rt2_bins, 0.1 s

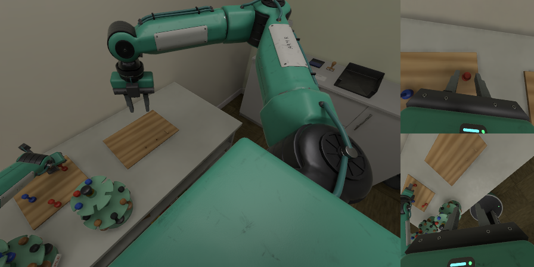R 545 -209 401, 7 8 -99, -55 -83 -11, 39. L 864 152 71, 57 -4 -82, -6 -100 0, 37. Base. Camera 111 -56 773, 44 -45 -78, -71 -70 0

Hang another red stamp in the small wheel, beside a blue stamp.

0 128 128 128 128 128 128 165 129 127 127 128 128 128 169 128 128 128
